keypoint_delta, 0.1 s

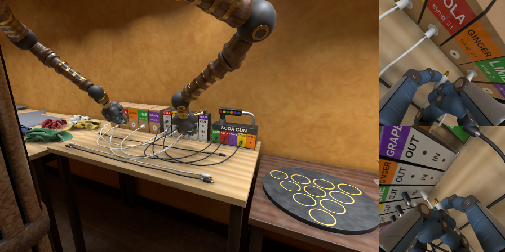R -8 341 1023, 10 73 68, -48 63 -61, 0, tips 0 21 148, 13 0 177, 0 -24 106, -17 1 180. L -440 339 1218, 24 76 61, 28 -65 70, 0, tips 0 -21 148, 14 0 178, 0 25 105, -15 0 178. Base. Camera 429, 0 29 96, 100 -1 0

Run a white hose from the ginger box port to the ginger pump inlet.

R521534524483494508482493508t500506492i482501489m500499508r520499488 L509530529506500499505500499t500494492i482500489m500501508r519500488 B500500500
